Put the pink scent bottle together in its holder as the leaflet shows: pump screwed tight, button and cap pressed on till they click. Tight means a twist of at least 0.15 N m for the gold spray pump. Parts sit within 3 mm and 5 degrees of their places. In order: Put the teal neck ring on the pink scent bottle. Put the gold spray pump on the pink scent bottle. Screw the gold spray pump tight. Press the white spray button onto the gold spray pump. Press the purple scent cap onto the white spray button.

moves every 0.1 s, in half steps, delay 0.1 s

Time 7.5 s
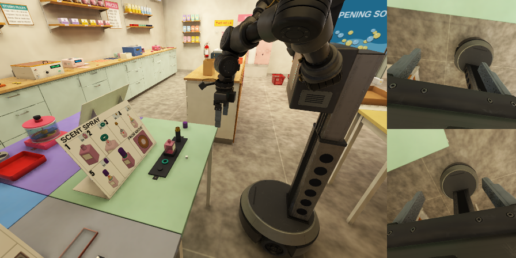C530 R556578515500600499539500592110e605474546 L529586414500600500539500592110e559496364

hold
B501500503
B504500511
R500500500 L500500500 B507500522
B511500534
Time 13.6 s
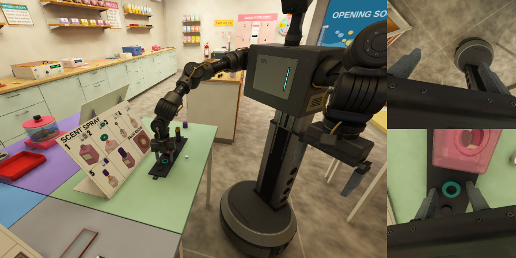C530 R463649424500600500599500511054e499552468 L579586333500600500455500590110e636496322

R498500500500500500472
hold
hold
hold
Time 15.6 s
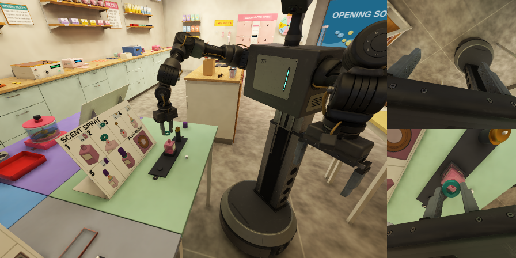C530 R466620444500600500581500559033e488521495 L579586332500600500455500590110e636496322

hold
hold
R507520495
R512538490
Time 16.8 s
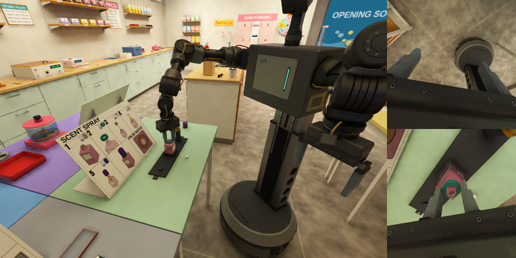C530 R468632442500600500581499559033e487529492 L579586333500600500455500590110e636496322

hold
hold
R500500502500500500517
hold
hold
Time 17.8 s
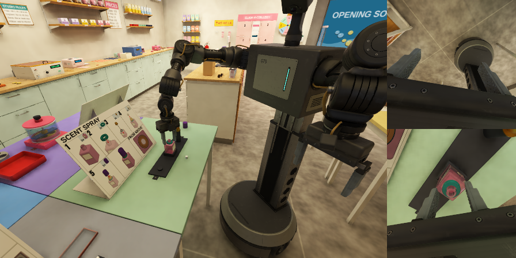C530 R468632443500600500581500559050e487530492 L579586333500600500455500590110e636496322

R504450517500490500500
R514446548500482500500
R522452575498476500500e489456588
R525458592498472500500e487470604
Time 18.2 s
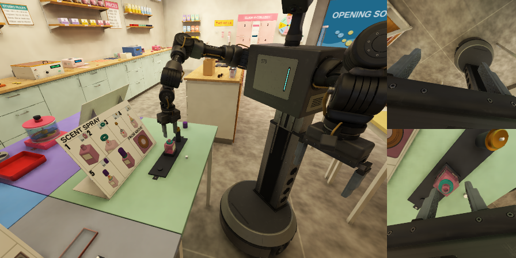C530 R470622449500600500574500567050e487522498 L579586332500600500455500590110e636496322

R525468598500470500500e492478601
R525474598502472498500
R523494579502478498500
R515520544500486500500
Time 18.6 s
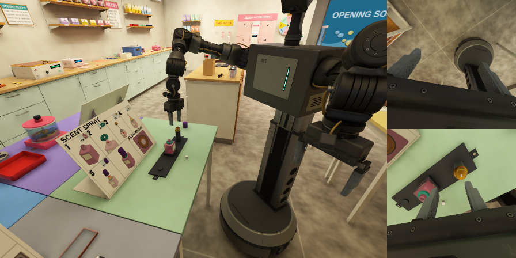C530 R476616470500600500558500581050e485516523 L579586333500600500455500590110e636496322

R507532516500492500500
hold
R500506500
hold
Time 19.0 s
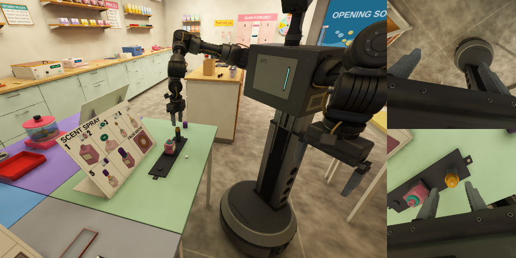C530 R476620472500600500555500583050e485518524 L579586332500600500455500590110e636496322

hold
R500522502
R500544502
R500550500
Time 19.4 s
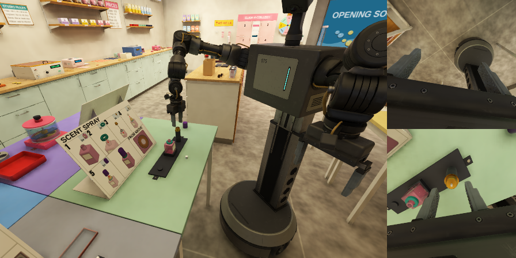C530 R477625473500600500555500583050e484521523 L579586333500600500455500590110e636496322

R500538498
R500522500
hold
hold
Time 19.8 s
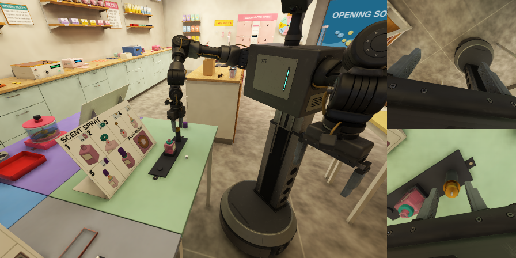C530 R476630472500600500555500583050e483525522 L579586333500600500455500590110e636496322

hold
R500500500500500500469
hold
hold
hold
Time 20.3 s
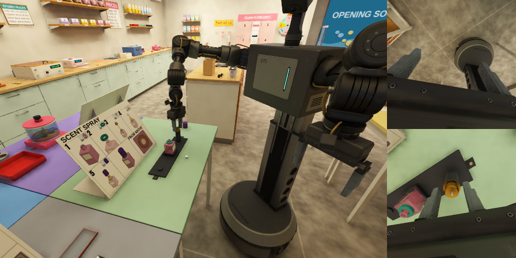C530 R476630472500600500555500583036e483525522 L579586333500600500455500590110e636496322

hold
hold
R500496500500500498492
R500478500500498500500
R500452500500496500500
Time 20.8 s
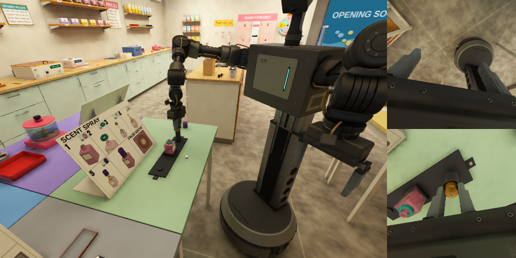C530 R477630473500600500555500583024e483525522 L579586333500600500455500590110e636496322

R502424502500488500500
R501406496500482500500e519432508
R493410476500478500500e520434486
R485426449502476498500
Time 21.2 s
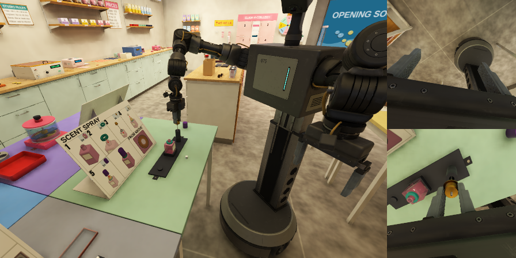C530 R476616472500600500549501587024e485515525 L579586333500600500455500590110e636496322

R476452423502474498500
R471472403500474500500
R472486397500476500500
R472492404500480502500
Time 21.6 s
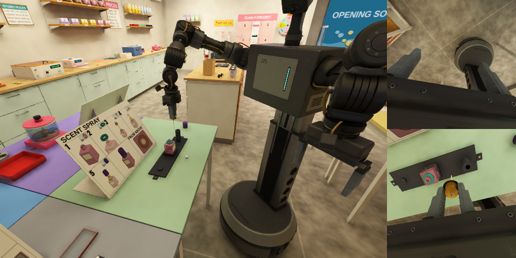C530 R471604455501600500530500595024e489508506 L579586332500600500455500590110e636496322

R480510432500486502500
R489530465498490502500
R496528491
hold
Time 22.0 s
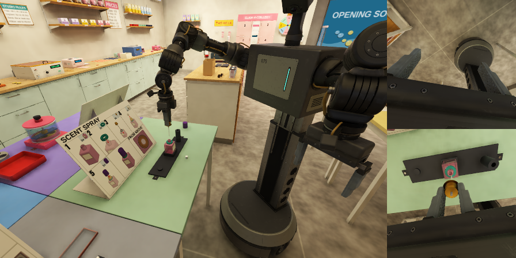C530 R468606443500600500521500598024e491511496 L579586332500600500455500590110e636496322

R500502502500500500500
hold
hold
R500512498
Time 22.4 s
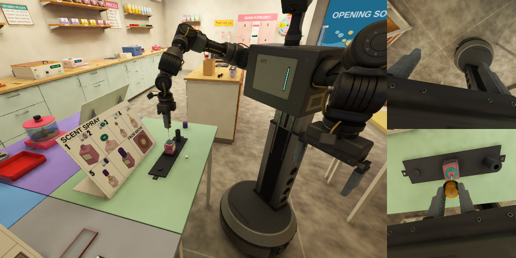C530 R468608443500600500520500598024e490512495 L579586333500600500455500590110e636496322

R500530500
R500550500
R500562500
R500568500
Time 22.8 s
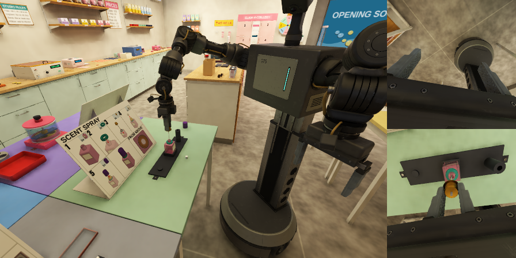C530 R468613443500600500520500598024e489516494 L579586333500600500455500590110e636496322

R500562500
R502550500
R500532500500508500500
R500516500500546500500
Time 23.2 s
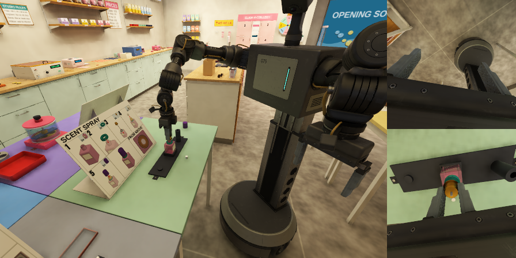C530 R468627442500600500521500598024e488526492 L579586332500600500455500590110e636496322

R500506500498588500500
R500504500498608500500
R500504500500612500500
R502504500500614500500
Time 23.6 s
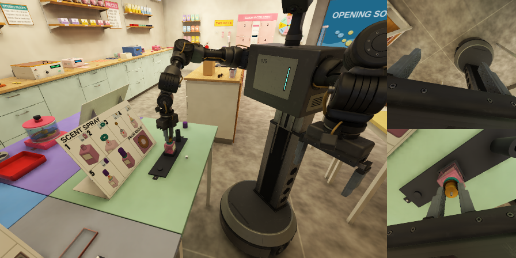C530 R468628442500600500566500575024e487529494 L579586333500600500455500590110e636496322

R502504500500614500500
R502504500498614500500
R502504500498616500500e496518509
R502504500500614500500e497506503
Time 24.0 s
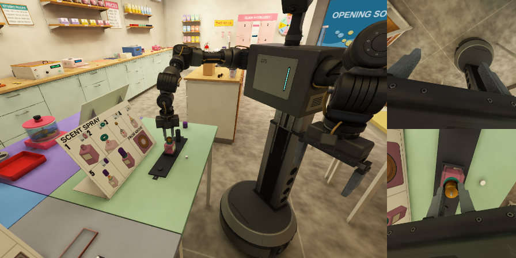C530 R468628442500600500600500503024e485535496 L579586333500600500455500590110e636496322

R502504500500614500500e500500498
R502504500500616500500e500500500
R502504500500614500500e500498500
R502504500500614500500
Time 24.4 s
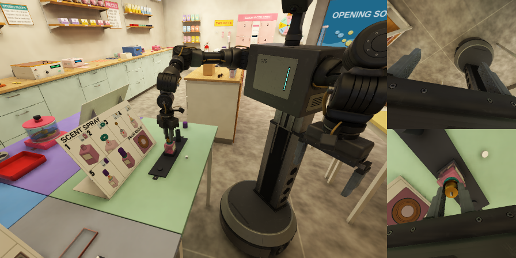C530 R468628442499600500563500422024e485535496 L579586333500600500455500590110e636496322

R502504500498614500500e500504502
R502504500498614498500e500502500
R502504500498614498500e500502500
R502504498500614500500e501498496
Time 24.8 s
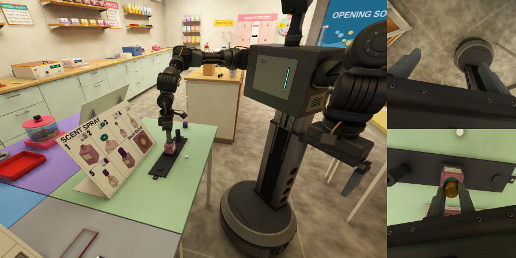C530 R468628443500600500496500400024e485536496 L579586333500600500455500590110e636496322

R502504498500614500500
R502504498498614500500e500502502
R502504500498614500500
R500504500498616498500e500500500
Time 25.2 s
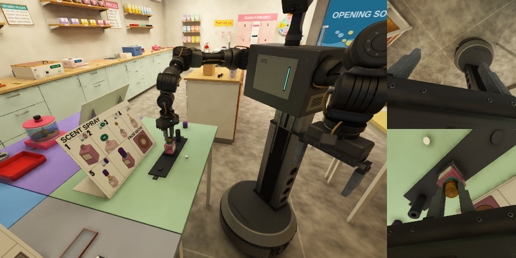C530 R468628442499600500424500435024e485536496 L579586333500600500455500590110e636496322

R500504500498614498500e503498495
R500504498500612500500e501498496
R502504498500612500500e500506498
R500504498498612500500e500502500
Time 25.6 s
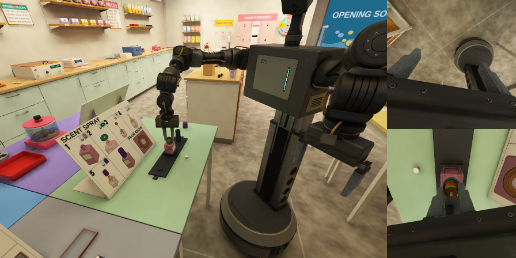C530 R468628442500600500402500521024e485536496 L579586333500600500455500590110e636496322

R500504500498614500500e500502502
R500504500498614500500e500504502
R500504500500606500500
R500504498500568500500
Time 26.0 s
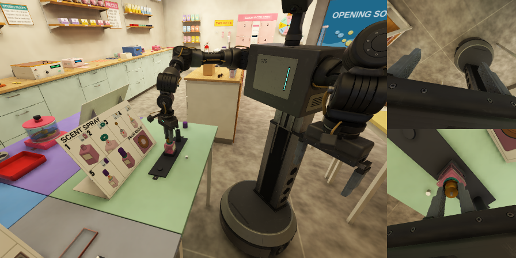C530 R468628443500600500441500580024e485536496 L579586333500600500455500590110e636496322

hold
R500504500498504500500
hold
hold
